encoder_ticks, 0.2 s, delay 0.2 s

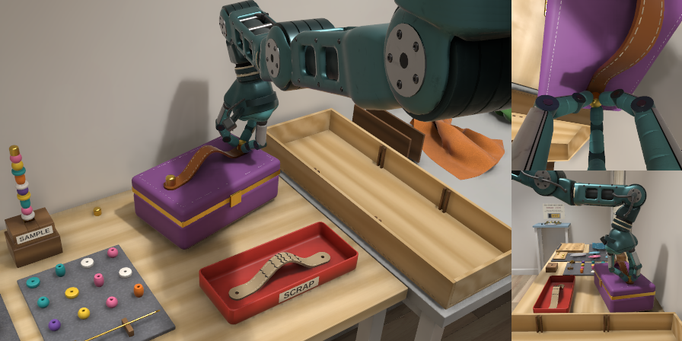R joints 32 61 26 -8 -109 -16, 568 -307 118, 27 -10 -96, 92 -26 29, 10, tips 0 -14 150, 11 6 150, -12 7 151. Torso joints 707. Base. Camera -95 508 754, 51 -66 -56, -78 -63 3
2408,2744,2342,1961,808,1863,10,0,-14,150,11,6,150,-12,7,151,707,0,0,2048

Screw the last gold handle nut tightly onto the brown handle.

2427,2728,2379,2230,828,2461,11,0,7,137,-14,-9,131,15,-9,130,707,0,0,2048
